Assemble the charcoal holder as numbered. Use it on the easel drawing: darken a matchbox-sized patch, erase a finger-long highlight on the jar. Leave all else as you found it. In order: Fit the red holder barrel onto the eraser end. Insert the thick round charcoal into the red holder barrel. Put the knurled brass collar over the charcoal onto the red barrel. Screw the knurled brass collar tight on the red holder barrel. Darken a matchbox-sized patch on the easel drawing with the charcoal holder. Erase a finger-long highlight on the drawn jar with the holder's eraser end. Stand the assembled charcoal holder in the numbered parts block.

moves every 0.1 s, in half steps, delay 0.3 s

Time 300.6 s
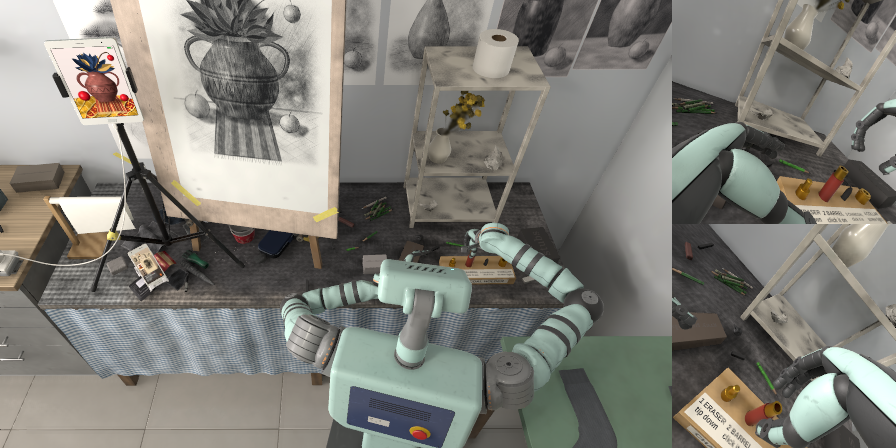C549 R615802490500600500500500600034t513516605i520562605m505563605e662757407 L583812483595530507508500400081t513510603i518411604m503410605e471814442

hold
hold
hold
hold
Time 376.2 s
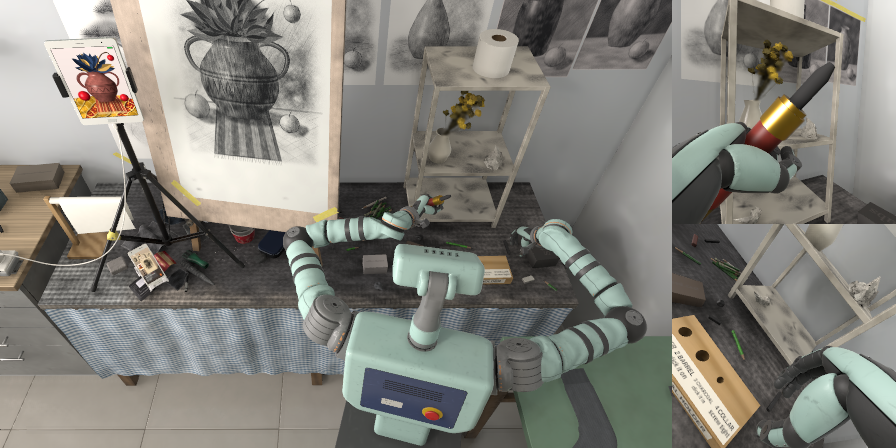C549 R648795482500600500482500598035t512516604i520563605m505563605e680758391 L578759494580558516490539408000t529445586i517467554m504467554e467759468

L406406478523484531500i502492494
L402408478523480531500
L400412480521478528500
L398416482521478526500i501492493
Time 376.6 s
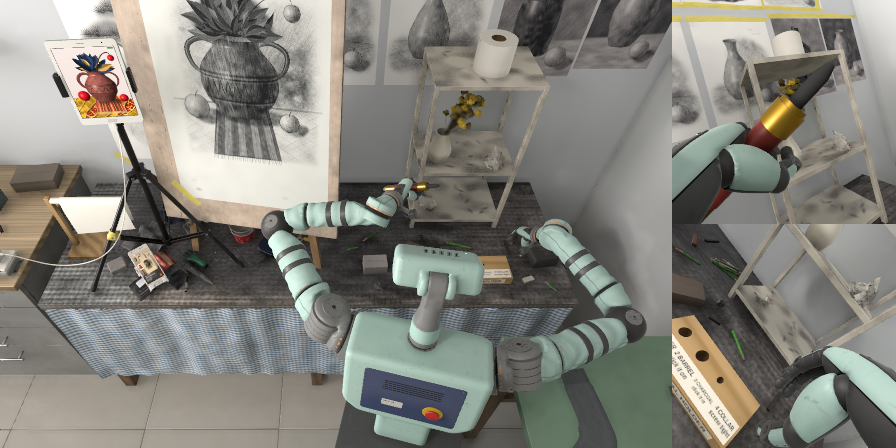C549 R648795482500600500483500598035t512516604i520563605m505563605e680758391 L558738490561571535487552415000t529445586i517467554m504467554e455739459

L394420486521476526500
L392424490521472526500
L390426492521472526500m501492495
L390428494521470526500
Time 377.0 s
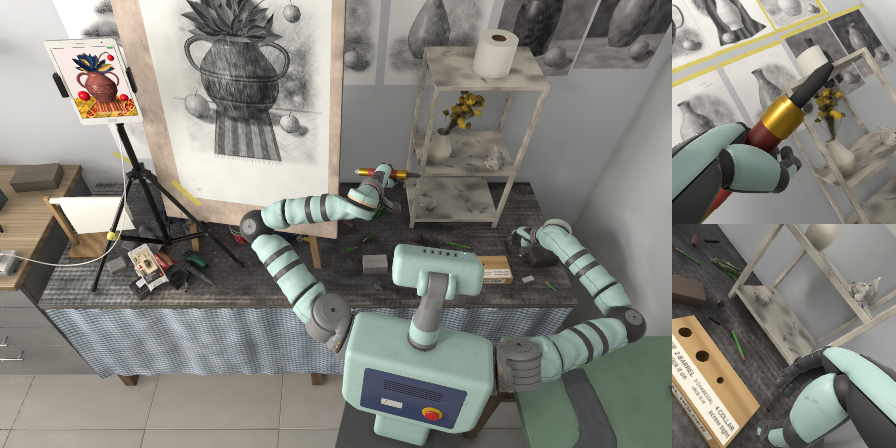C549 R648795482500600500483500598035t512516604i520563605m505563605e680758391 L536721487539574555488563423000t529445586i517466555m504466554e444729446

L390432498521468526500
L390432500521468526500
L388432500519466526500
L390432500519464524500
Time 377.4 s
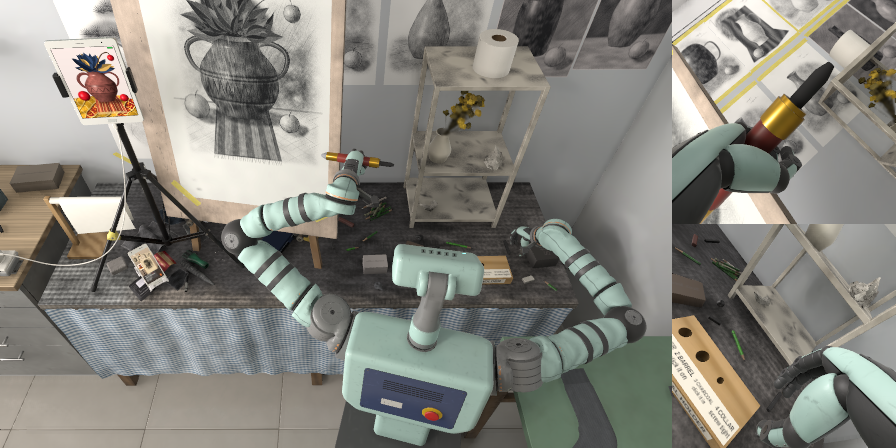C549 R648795482500600500483500598035t512516604i520563605m505563605e680758391 L511706487511569572490573432000t529445586i517466555m505466554e437727435

L390430498517464524500
L390430496515464526500
L392430494515464526500
L392428490513462526500m500492495
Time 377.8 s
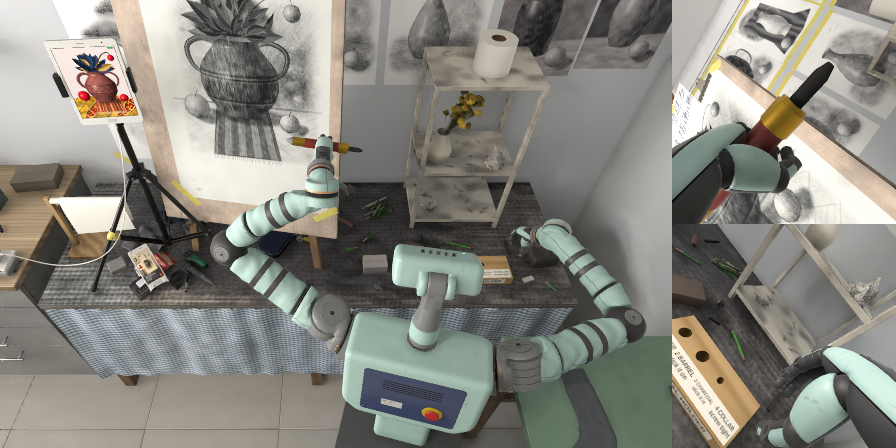C549 R648795482500600500483500598035t512516604i520563605m505563605e680758391 L490693487484558580491579440000t529445586i517466555m505466554e433728429

L394430486511462526500
L402436482510464522500
L414444480506466518500
L436458485504474514500
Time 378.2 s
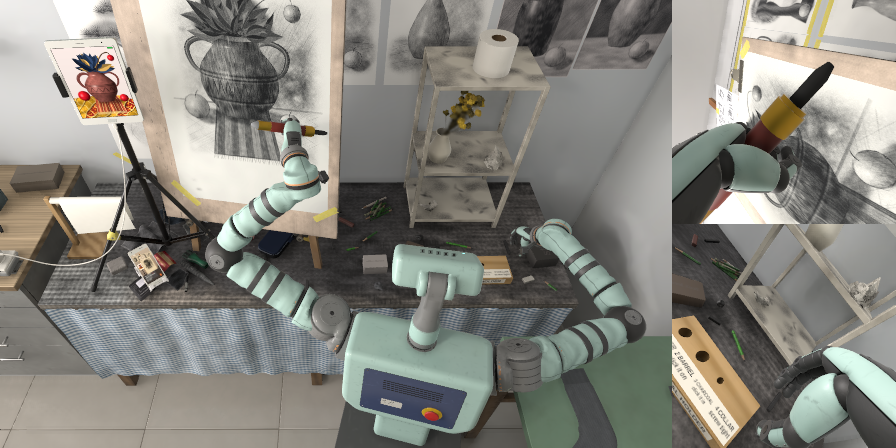C549 R648795482500600500483500598035t512516604i520563605m505563605e680758391 L462676486450542575490584446000t529445586i517466555m505466554e431728425

L458472489504482510500
L478486494502490506500i501493492
L494494496
L500496496m500493494
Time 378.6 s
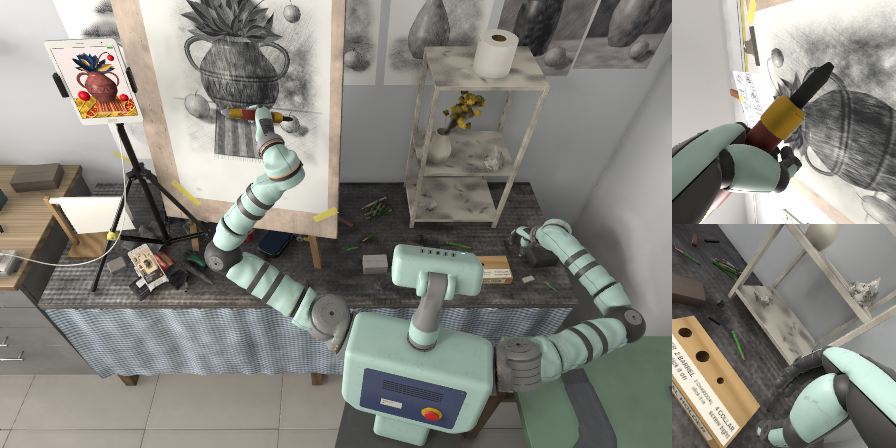C549 R648795482500600500483500598035t512516604i520563605m505563605e680758391 L445666483430532564491584447000t529445586i517466555m505466554e431728425

hold
hold
Li501492493m500492495
R502498498
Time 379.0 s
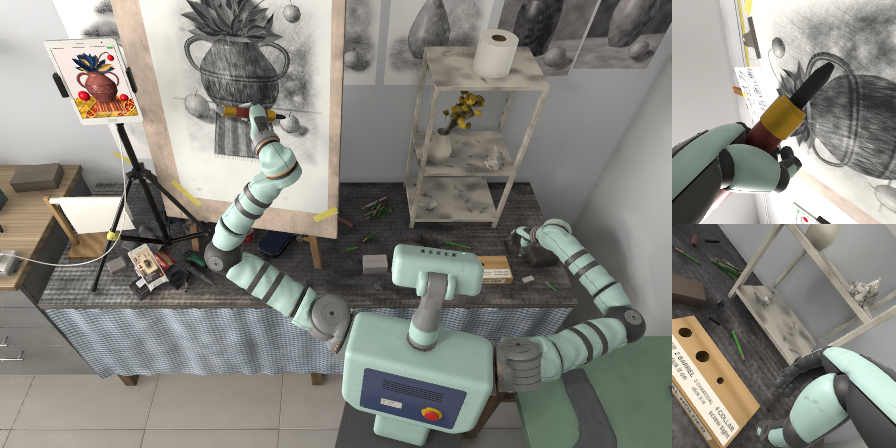C549 R648795483500600500483500598035t512516604i520563605m505563605e680758391 L444665482428531562490584447000t529445586i517467554m504467554e431728425

hold
hold
hold
L484490508506496502500
L465482523510492506500
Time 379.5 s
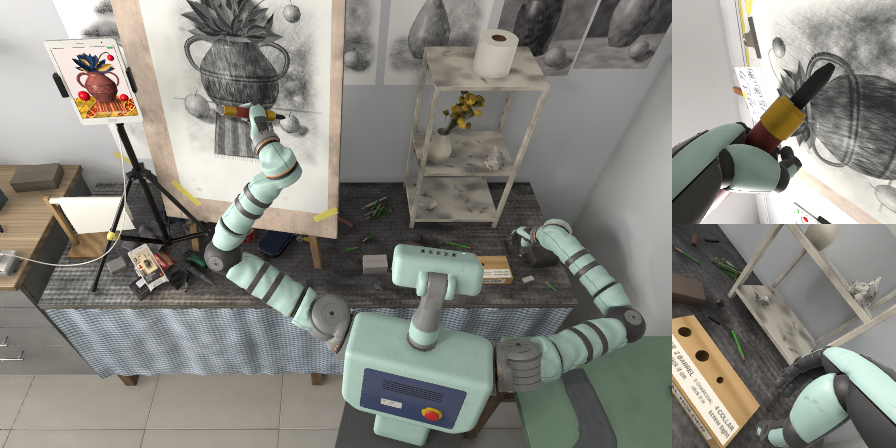C549 R648795483500600500483500598035t512516604i520563605m505563605e680758391 L444665482428531562490584447000t529445586i517467554m504467553e431728425

L447476539516490512500
L433472551520486514500m501492496
L423468554524482517500i502492494
L423466556526482519500
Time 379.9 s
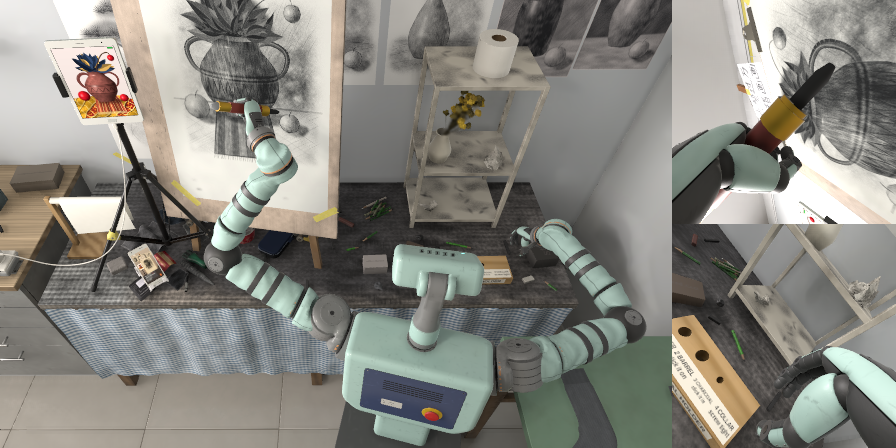C549 R649795482500600500483500598035t512516604i520563605m505563605e680758391 L437662488424523560489587453000t529445586i517467554m504467553e430729424

L423464558526482519500
L421462558526482519500e519498536
L423464558524484519500
L427466554524484519500
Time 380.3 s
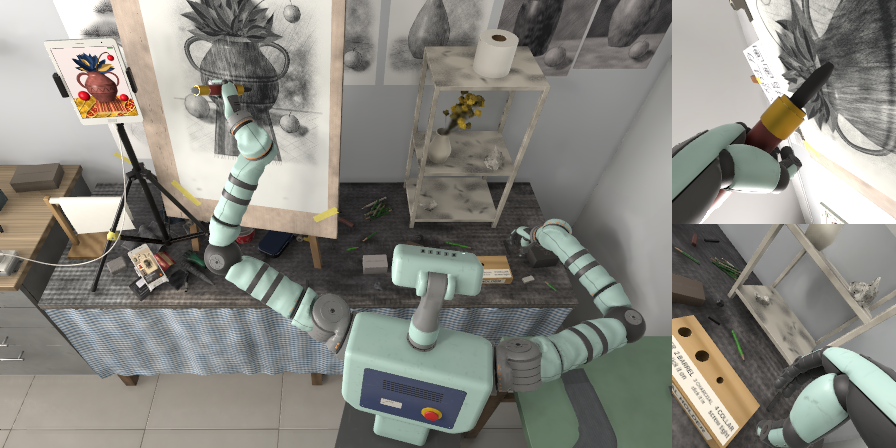C549 R648795483500600500483500598035t512516604i520563605m505563605e680758391 L419654500414503552484593467000t529445586i517466555m505466554e431730427

L445476549518486514500
L469484541512492510500
L489490530m500492495
L502496520
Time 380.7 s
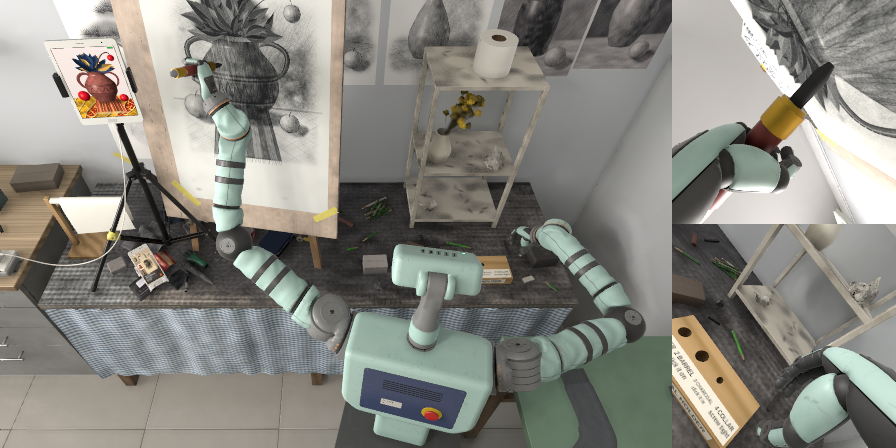C549 R648795483500600500483500598035t512516604i520563605m505563605e680759391 L403648513410486540476595479000t529445586i517466555m505466554e438729438

hold
L506500504
Li501492493
Lm501493494
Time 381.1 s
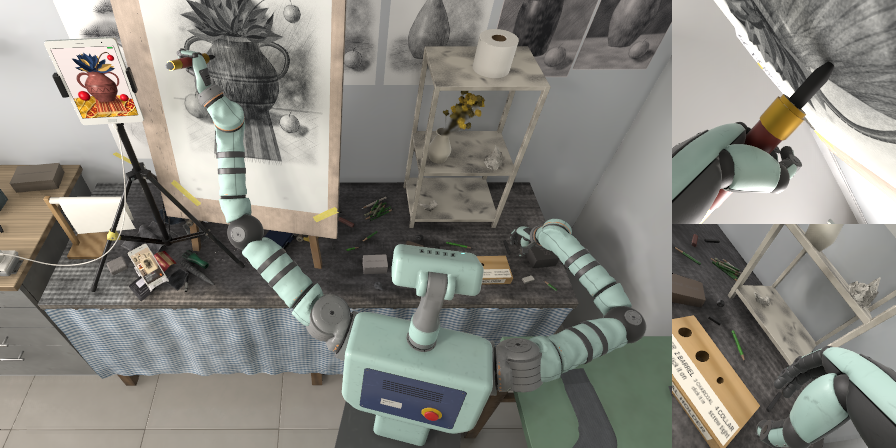C549 R648795482500600500483500598035t512516604i520563605m505563605e680758391 L401647517410482539474595481000t529445586i517466555m504466554e443727443

hold
L508498502
L526498501
L544498497
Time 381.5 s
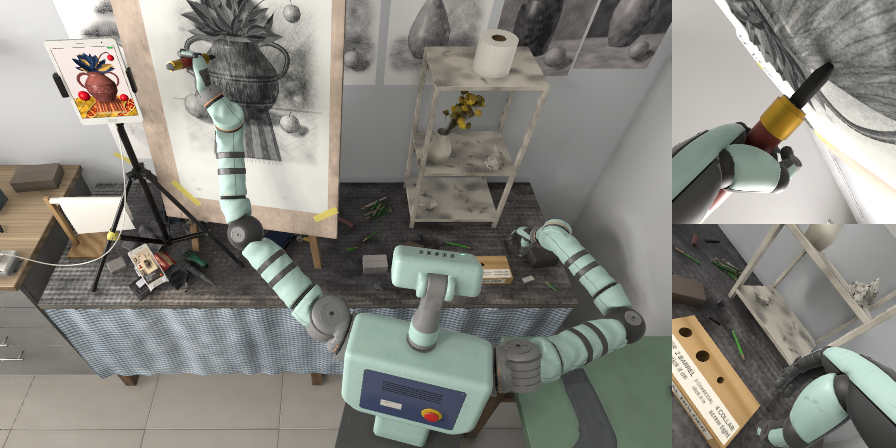C549 R648795482500600500483500598035t512516604i520563605m505563605e680759391 L401647517410483539474595482000t529445586i517466555m505467554e443727443

L552498497
R504500502 L554498497
L560500495
L558500495
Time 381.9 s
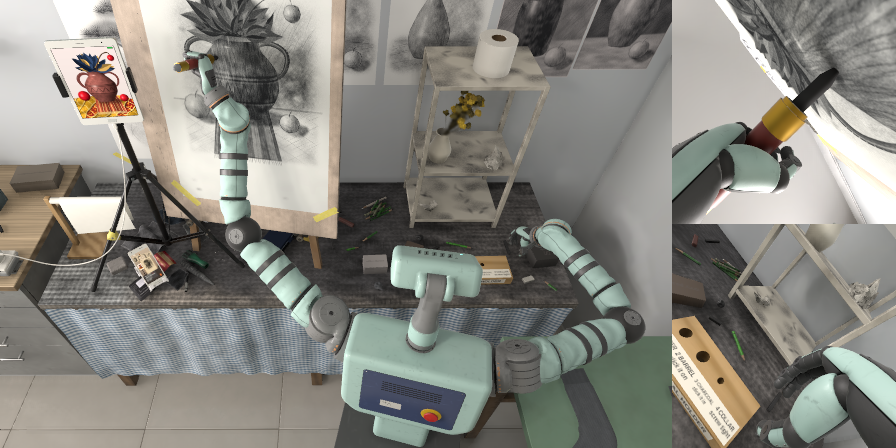C549 R648795482500600500483500598035t512516604i520563605m505563605e680759391 L407647516410482539474595481000t529445586i517467555m505467554e442729442

L520500502
L476500511
L452502515m500492495e504492500
L442504515
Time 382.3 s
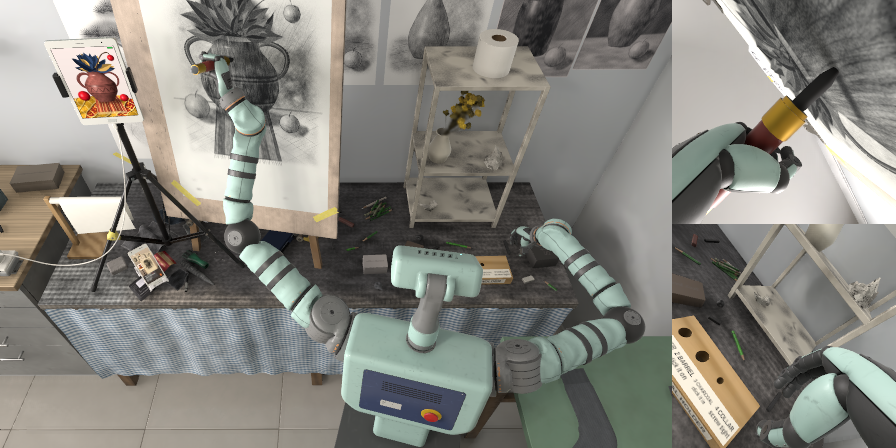C549 R648795482500600500483500598035t512516604i520563605m505563605e680759392 L415647514410482539473595481000t529445586i517467555m505467554e441730442

L436504513
L442504511
L486504504
L532502495
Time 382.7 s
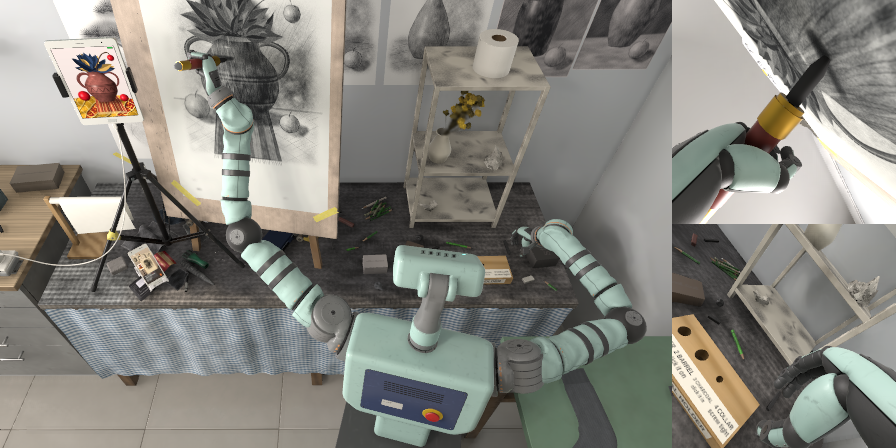C549 R649795482500600500483500598035t512516604i520563605m505563605e680759391 L406648517410482540473595482000t529445586i517467554m504466554e441729442

L556502491
L566500491
L570500492
L560500493
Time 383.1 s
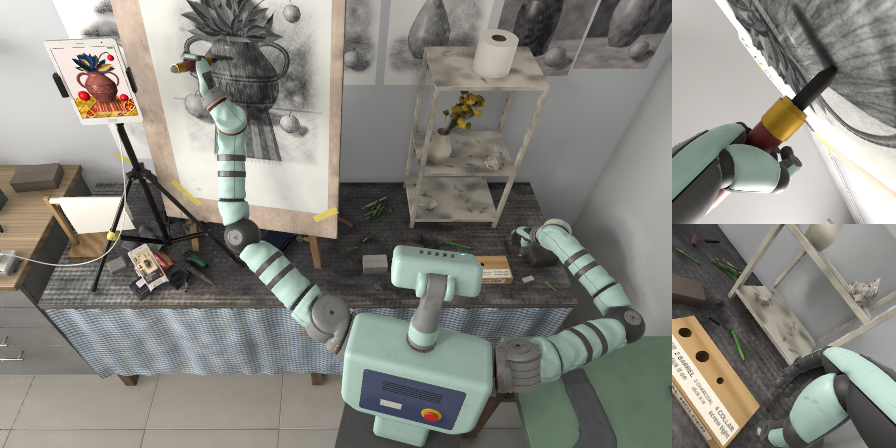C549 R648795482500600500483500598035t512516604i520563605m505563605e680759391 L404649516410483540474595482000t529445586i517467555m504466554e441729442

L518500502i502492493
L474502509
L450502513e502494498
L440502513
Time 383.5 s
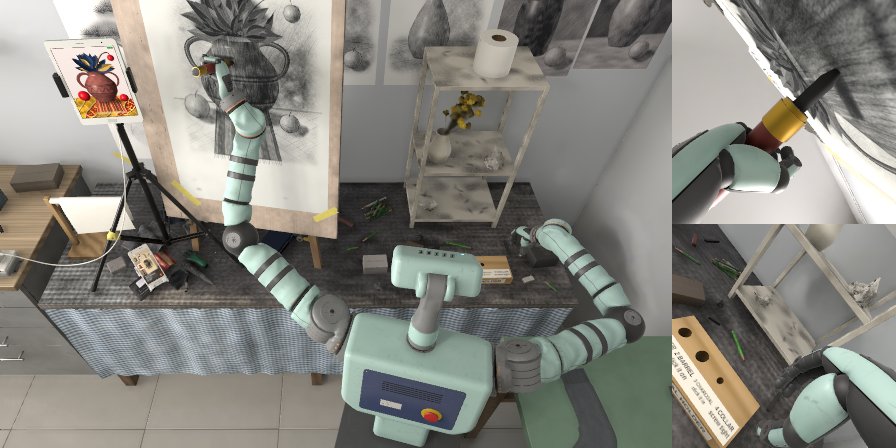C549 R648795482500600500483500598035t512516604i520563605m505563605e680759392 L416649514410482539473595481000t529445586i517467555m504466554e439731441

L436504513m501493494
L444504511
L486504504
L532502495
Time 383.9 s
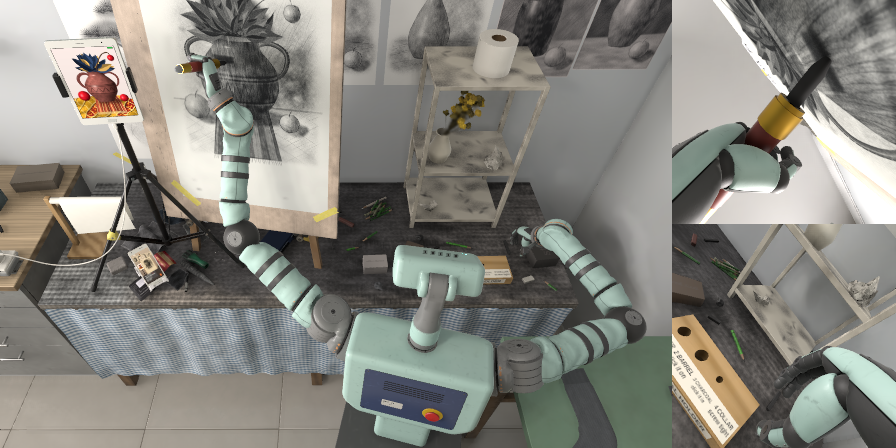C549 R649795482500600500483500598035t512516604i520563605m505563605e680759391 L404649517410483540473595482000t529445586i517467554m504466554e440730441

L556502491
L566500493
L570500494
L562500493
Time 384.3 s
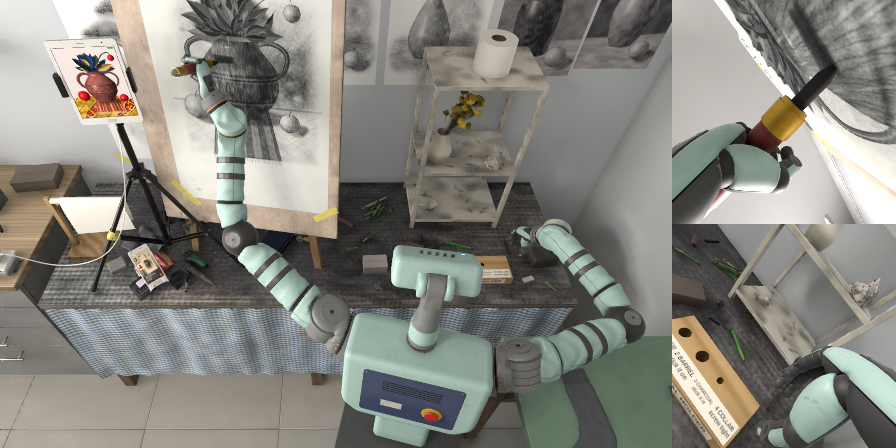C549 R648795482500600500483500598035t512516604i520563605m505563605e680759391 L406650516410483540474595482000t529445586i517467555m505467553e439731440

L520500502
L474502511
L450502515m500492495e504494500
L440504513e504492502
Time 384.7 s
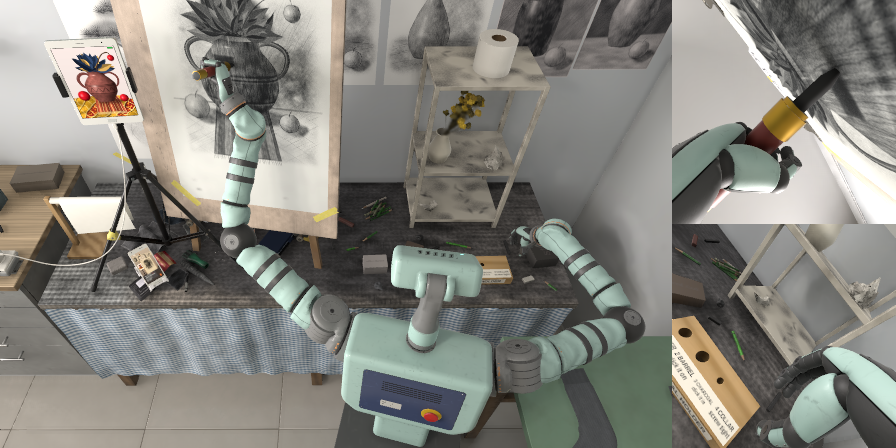C549 R648795482500600500483500598035t512516604i520563605m505563605e680759392 L415651514410482539473595482000t529445586i517467554m505467554e438732440

L434504513e508494508
L442504511
L486504502
L534502495
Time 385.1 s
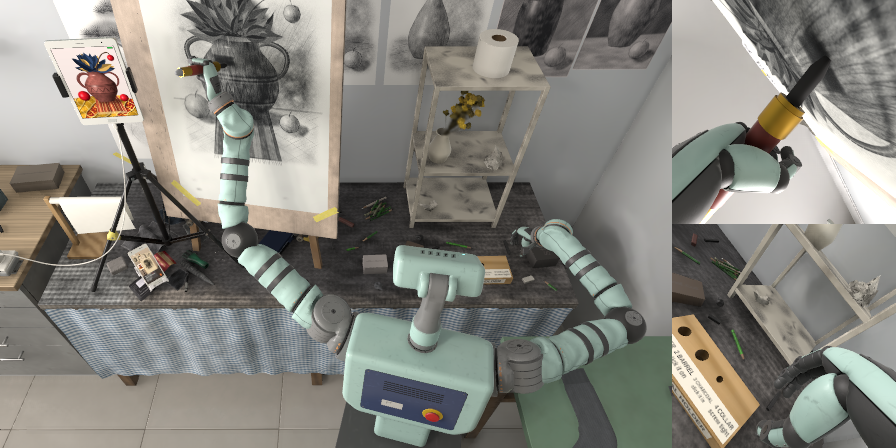C549 R649795482500600500483500598035t512516604i520563605m505563605e680759391 L404651517410483540473595482000t529445586i517467554m505466554e439731440

L558500491
L566500491
L570500492
L560500493
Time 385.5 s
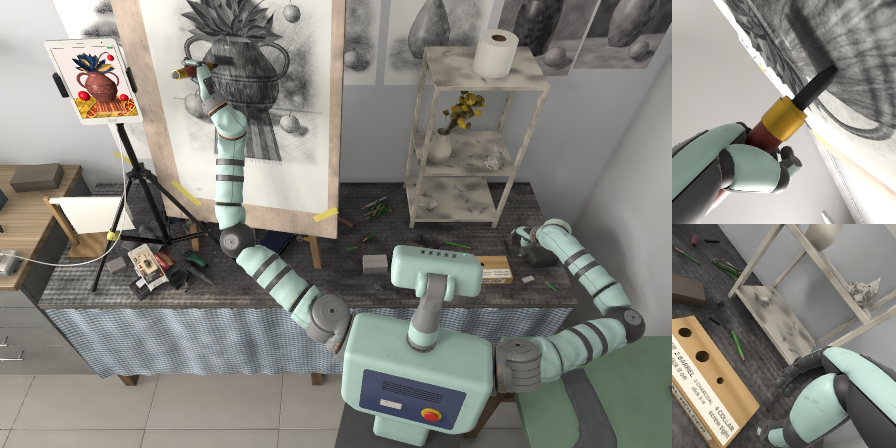C549 R648795482500600500483500598035t512516604i520563605m505563605e680758391 L406652515410483540474595481000t529445586i517467555m504466554e438731439

L518500502
L474502511i501492494
L450504515
L440504513
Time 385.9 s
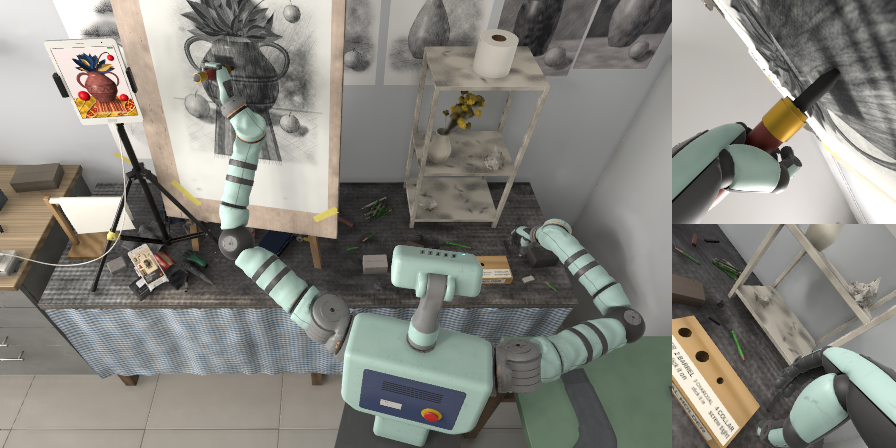C549 R648795482500600500483500598035t512516604i520563605m505563605e680759391 L415652514410482539473595481000t529445586i517467554m504466554e437732439

L436504513
L444504511e510492508
L488502504e504496502
L534500495e498502498
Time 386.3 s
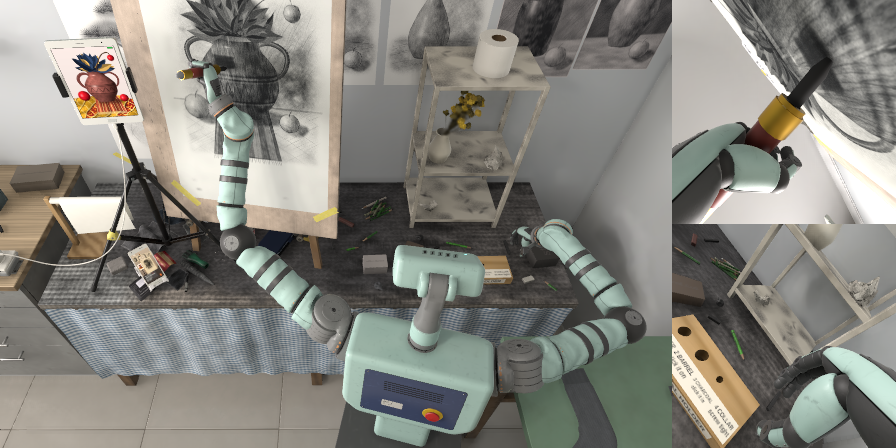C549 R649795482500600500483500598035t512516604i520563605m505563605e680758391 L404653516410482540473595482000t529445586i517467555m504466554e438732439

L558500491
L566502491m501493495
L568500491
L560500493i501492493
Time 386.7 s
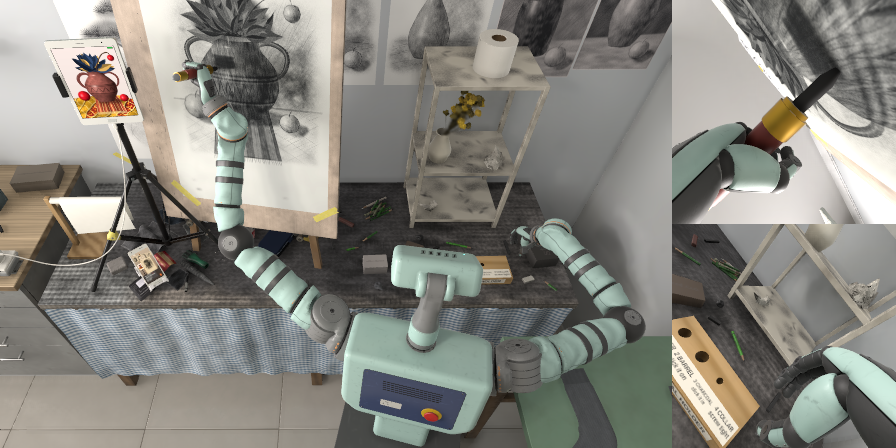C549 R648795482500600500483500598035t512516604i520563605m505563605e680759391 L406654515410483540474595481000t529445586i517466555m504466554e437732438

L518500500
L472502509
L450502515m501493494
L440502513
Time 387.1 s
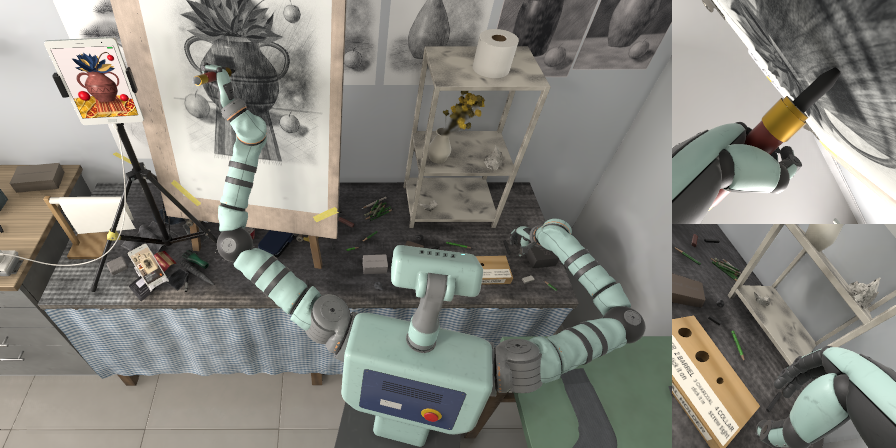C549 R648795482500600500483500598035t512516604i520563605m505563605e680759392 L415654514410482539473595481000t529445586i517466555m505466554e436733438

L436502513
L442500509
L470498491
L501496472i502492494
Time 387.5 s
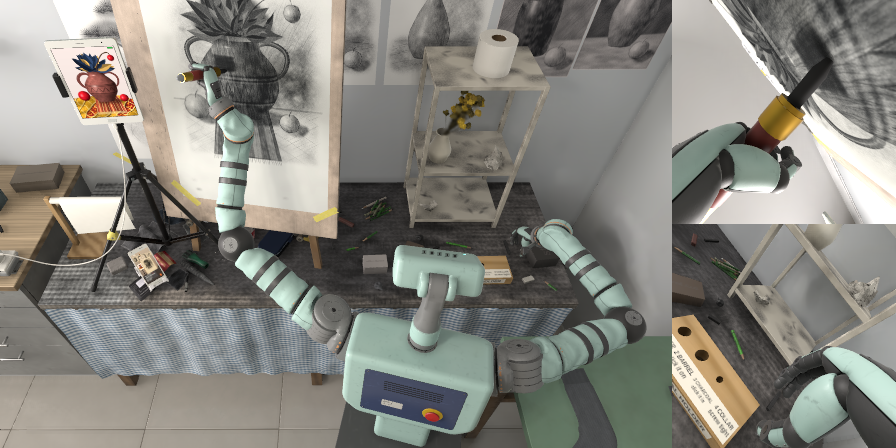C549 R649795482500600500483500598035t512516604i520563605m505563605e680759391 L403655516410483540473595482000t529445586i517467554m505466554e437733438

L523496464502496500500
L537502463
L553510459
L567516455m500492495
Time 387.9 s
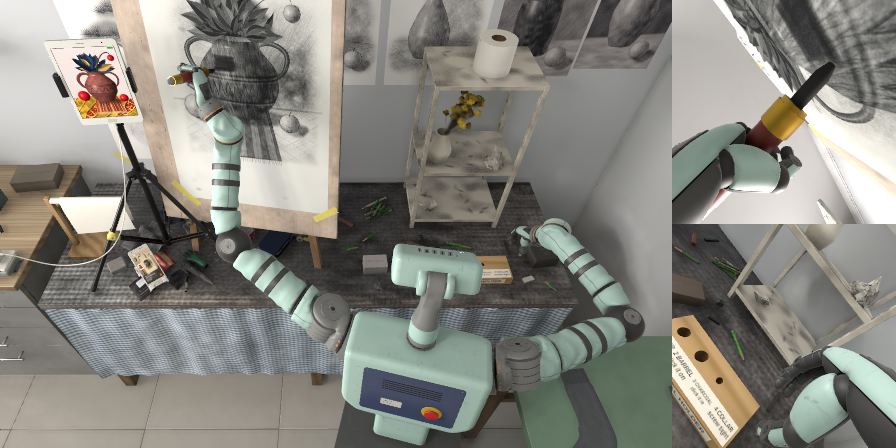C549 R648796483500600500483500598035t512516604i520563605m505563605e680759391 L402655513410482539473595481000t529445586i517467555m505467554e434733435

L571518454
L567516455
L553512465
L537508475m499493494
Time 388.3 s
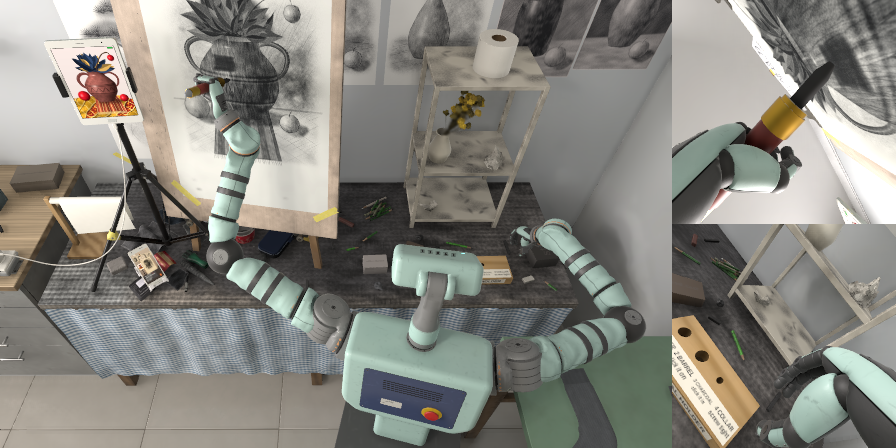C549 R648795483500600500483500598035t512516604i520563605m505563605e680758391 L413658505409482538473595482000t529445586i518466555m505466554e430734428

L518502486
L506498494i500492493
hold
hold
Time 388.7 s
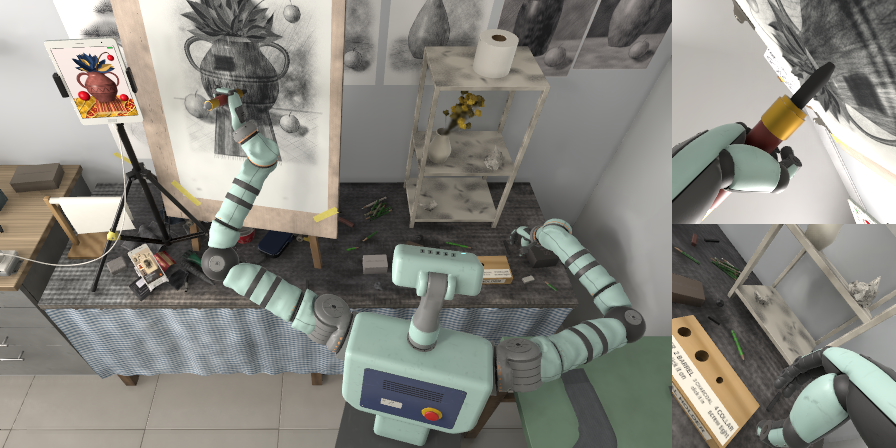C549 R649795483500600500483500598035t512516604i520563605m505563605e680759391 L423661499409482538473595482000t529445586i517466555m504467554e428733423

hold
L500494492492492506500
L498490488482480512500m501492495
L496486484474468519500i502492493
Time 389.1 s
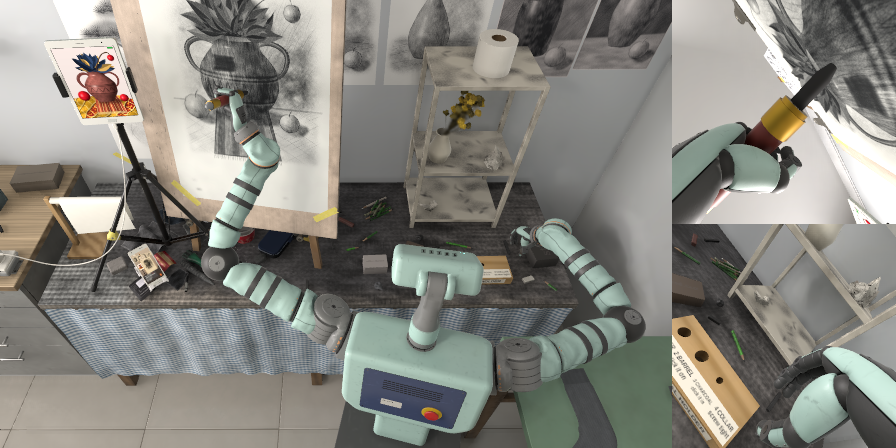C549 R648795483500600500483500598035t512516604i520563605m505563605e680759391 L423661499409482538474595481000t529445586i516467555m504466554e428733423

L496482482465460525500
L498478480459454529500
L500478480457452531500
L500476482455450533500
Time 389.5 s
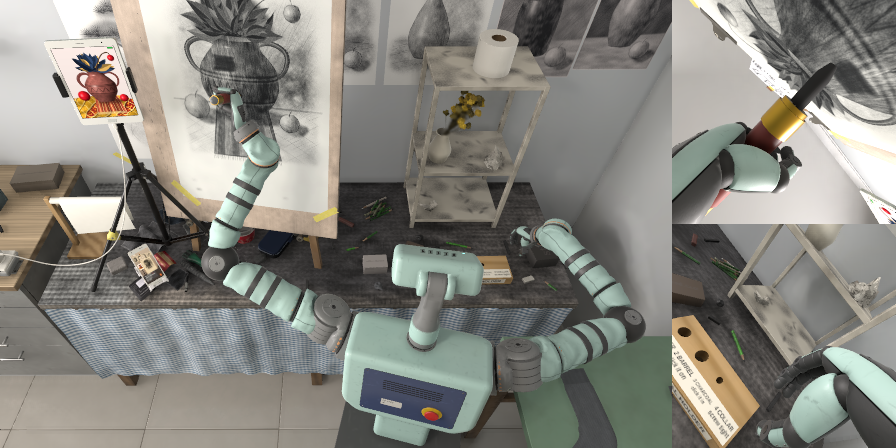C549 R648795483500600500483500598035t512516604i520563605m505563605e680759391 L423660497406476525468587462000t529445586i517467555m504466554e428733423

L502474482455450533500
L506474486457450533500e508492510
L506474488457450533500e508492510
L508474490457450533500
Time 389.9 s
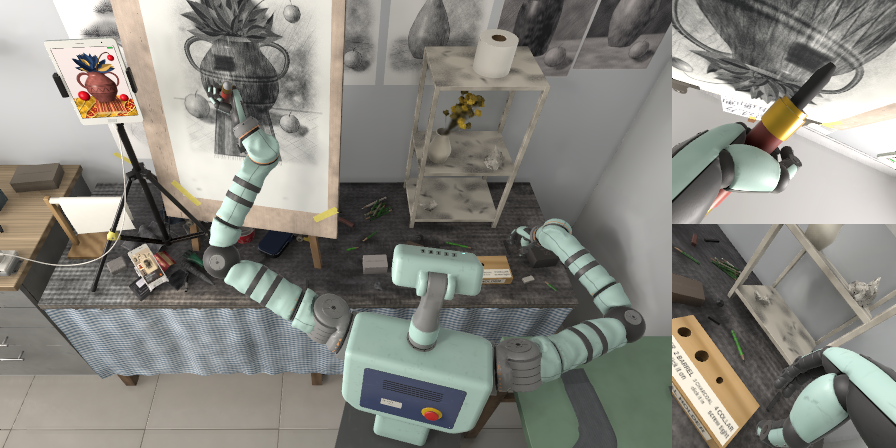C549 R648795483500600500483500598035t512516604i520563605m505563605e680759391 L423654492409458501471560425000t529445586i517467555m504466554e429733424

L510474494457450535500
L512476498457452535500
L514476500457452535500
L516478504457450537500
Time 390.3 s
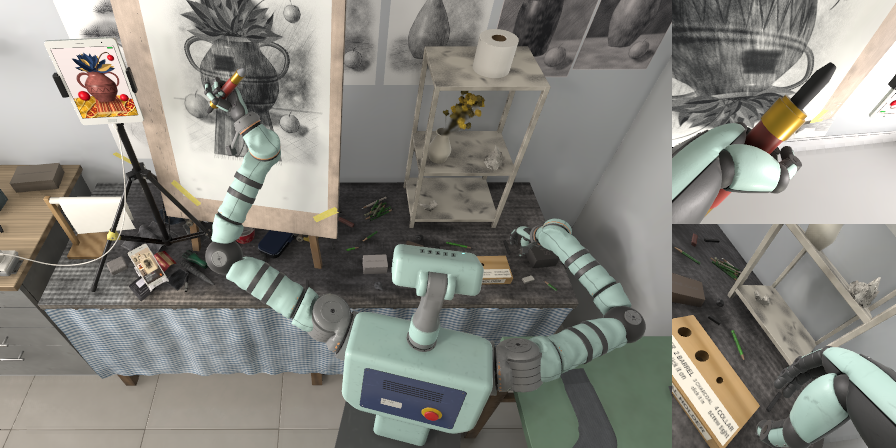C549 R648795483500600500483500598035t512516604i520563605m505563605e680759391 L425648490429431486497522403000t529445586i517467555m504466554e431731427

L516478508457452537500
L516480512459452537500
L516482514459452537500
L516484516457452537500
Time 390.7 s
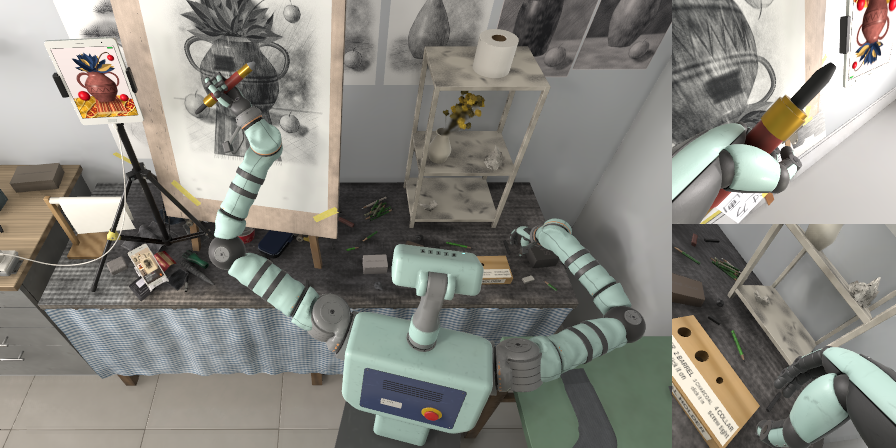C549 R648795483500600500483500598035t512516604i520563605m505563605e680759391 L429643492456411491531494405000t529445586i517467555m504466554e433730430

L516484518457452539500
L514486520459452539500
L513490524459452539500
L513492528463456535500
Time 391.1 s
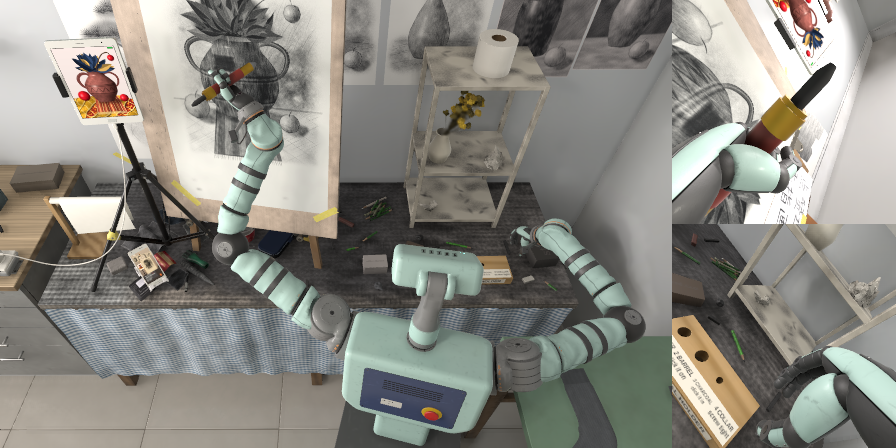C549 R648795483500600500483500598035t512516604i520563605m505563605e680759391 L433640497480402507562481424000t529445586i517467555m504466554e434729432

L513496532467464531500
L511500534480478520500
L509502534
L507502528
